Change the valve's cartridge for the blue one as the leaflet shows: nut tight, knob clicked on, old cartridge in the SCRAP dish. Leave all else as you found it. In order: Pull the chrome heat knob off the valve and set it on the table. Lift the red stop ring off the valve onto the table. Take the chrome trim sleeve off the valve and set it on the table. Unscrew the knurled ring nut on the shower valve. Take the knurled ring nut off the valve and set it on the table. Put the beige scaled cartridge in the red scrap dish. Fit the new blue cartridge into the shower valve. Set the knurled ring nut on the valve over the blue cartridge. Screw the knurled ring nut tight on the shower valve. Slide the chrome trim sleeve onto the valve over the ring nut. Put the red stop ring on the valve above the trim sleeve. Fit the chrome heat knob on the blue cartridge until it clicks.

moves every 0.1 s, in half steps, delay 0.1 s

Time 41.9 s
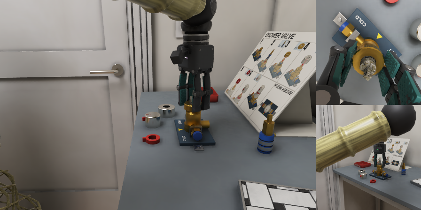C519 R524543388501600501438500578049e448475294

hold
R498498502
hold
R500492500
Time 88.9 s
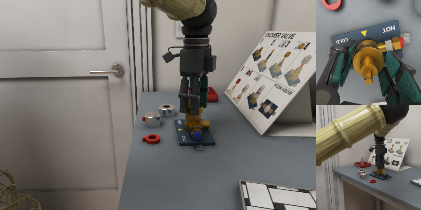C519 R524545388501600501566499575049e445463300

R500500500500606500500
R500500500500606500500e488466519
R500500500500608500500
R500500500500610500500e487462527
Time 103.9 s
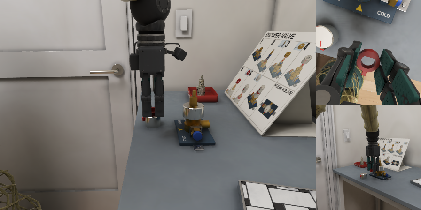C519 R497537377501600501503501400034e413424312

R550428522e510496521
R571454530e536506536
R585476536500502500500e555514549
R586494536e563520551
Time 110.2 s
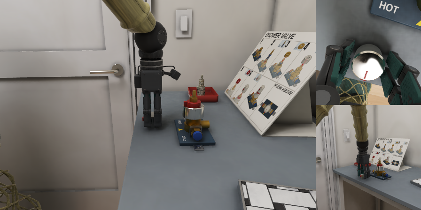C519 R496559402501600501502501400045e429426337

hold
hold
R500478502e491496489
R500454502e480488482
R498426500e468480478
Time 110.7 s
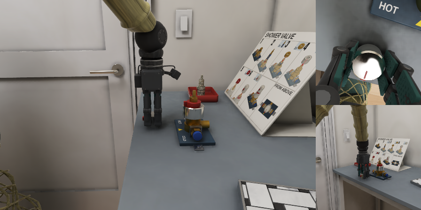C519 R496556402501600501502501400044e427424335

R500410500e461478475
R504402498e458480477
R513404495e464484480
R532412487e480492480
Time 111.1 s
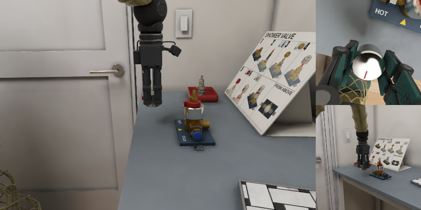C519 R496537402501600501502501400044e419420330

R553428476e498504484
R572456466e517516488
R583478461e533524492
R587492460e541528497
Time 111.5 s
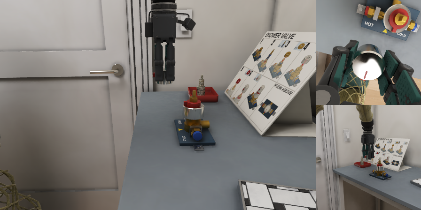C519 R509524396500600501502501400044e422423326

R581502461e540530499
R555516472
R528526487
R508518497
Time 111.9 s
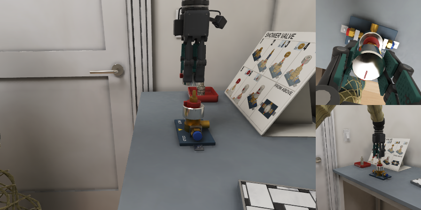C519 R523526388500600501502501400044e429428326

hold
hold
hold
hold
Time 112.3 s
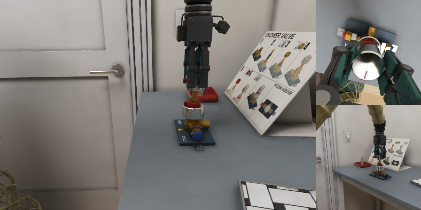C519 R524527388501600501502501400044e429428327

R498516502
R498530502
R500536500
R500530500
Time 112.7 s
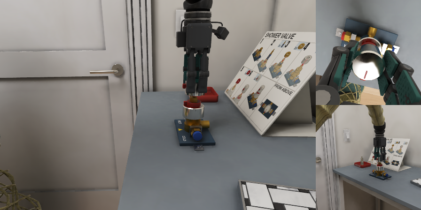C519 R524532388500600501502501400044e431429327

R498526500
R498520500
R500520500
R498524500e508510497
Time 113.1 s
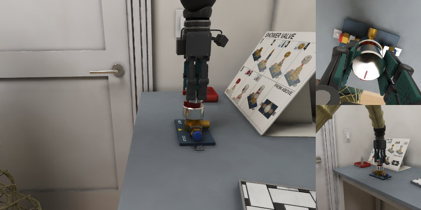C519 R524535388501600501502501400044e432430328

R498526500e509510495
hold
hold
hold
R498510500
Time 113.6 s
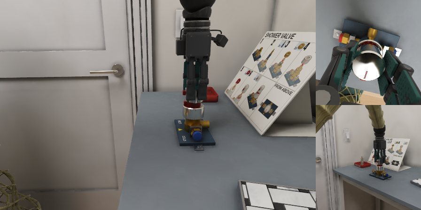C519 R524535388501600501502501400044e432430327

R498496500
R498494500
hold
hold
R500494502500500500520
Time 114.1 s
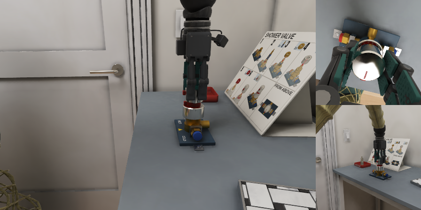C519 R524535388501600501502501400044e431430327

hold
hold
R498500500
R498490500500500500505
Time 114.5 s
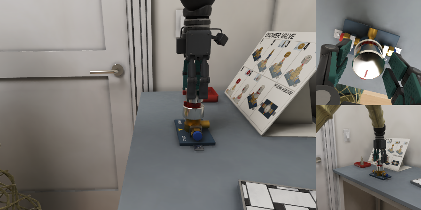C519 R524535388501600501502501400064e431430327

R498470500
R500446502500500500508
R500426502e480486496
R500416502500500500509e478486496
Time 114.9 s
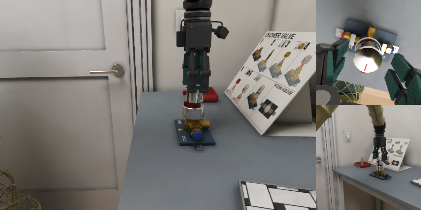C519 R524527388501600501502501400078e428427326

R500414500e478484500
R500426500500500502504e481486504
R498448502e489490505
R500472502e494494503
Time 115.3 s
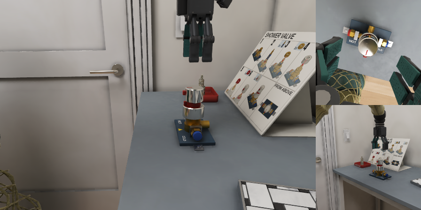C519 R524509388501600501502501400090e424424326

R500488502498500500500e498498502
hold
hold
R500500500
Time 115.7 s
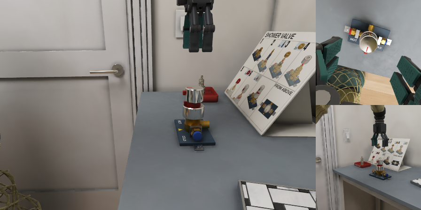C519 R524507388501600500502500400090e423424327

hold
hold
hold
hold
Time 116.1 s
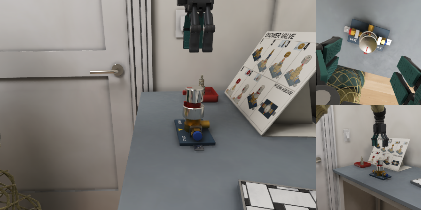C519 R524507388501600500502500400090e423424327

hold
hold
hold
hold
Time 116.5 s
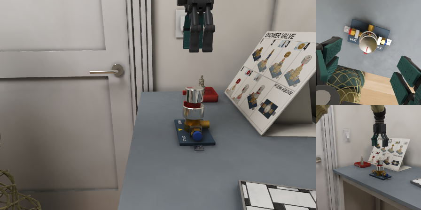C519 R524507388501600500502500400090e423424327

done
